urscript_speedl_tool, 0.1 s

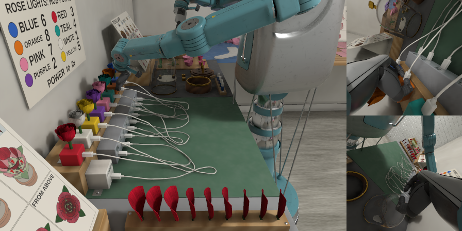R 12 253 1233, -25 97 0, -2 0 -100, 8, tips 18 31 107, 18 63 108, 6 43 74. L -247 409 999, -46 89 0, -13 -7 -99, 1, tips 22 -35 106, 18 -58 108, 6 -45 63. Base. Camera 512, -1 48 88, 100 3 0

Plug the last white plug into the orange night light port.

speedl(in_tool([0.000, 0.000, 0.000, 0.00, 0.00, 0.00]), a=5) # right
rq_move(234) # right
set_thumb([0.000, 0.000, 0.000]) # right
set_index([0.000, 0.000, 0.000]) # right
set_middle([0.000, 0.000, 0.000]) # right
speedl(in_tool([0.034, -0.014, -0.019, 0.00, 0.00, 0.00]), a=5) # left
rq_move(255) # left
set_thumb([0.000, 0.000, 0.000]) # left
set_index([0.000, 0.000, 0.000]) # left
set_middle([0.000, 0.000, 0.000]) # left
set_base([0.000, 0.000, 0.00])
